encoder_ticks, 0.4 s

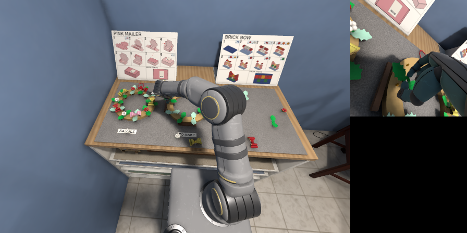R joints -14 40 25 89 -65 48 94, 548 223 908, 0 1 -100, 94 -34 0, 6, tips 15 25 91, 15 51 92, 6 37 56. Torso joints 541. Base. Camera 12 164 1503, 58 3 -81, 6 -100 0
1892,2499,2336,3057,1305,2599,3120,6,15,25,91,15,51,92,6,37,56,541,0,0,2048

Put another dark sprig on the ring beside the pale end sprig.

1893,2534,2341,3057,1263,2598,3168,0,15,29,89,16,48,90,6,37,56,541,0,0,2048
